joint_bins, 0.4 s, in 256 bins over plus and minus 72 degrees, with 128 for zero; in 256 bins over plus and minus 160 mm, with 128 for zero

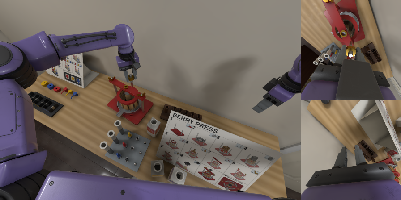R joints 150 83 43 113 -36 -123 31, 419 -400 322, 0 0 -100, -65 76 0, 26. L joints 117 29 61 81 -36 -95 100, 572 153 284, 0 0 -100, 46 -89 0, 31. Torso joints 798. Base. Head 6 54. Camera 123 7 724, 58 6 -81, 10 -100 0

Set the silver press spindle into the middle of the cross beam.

128 128 128 128 128 128 128 72 129 132 125 128 128 130 133 56 129 128 128 128 128 128
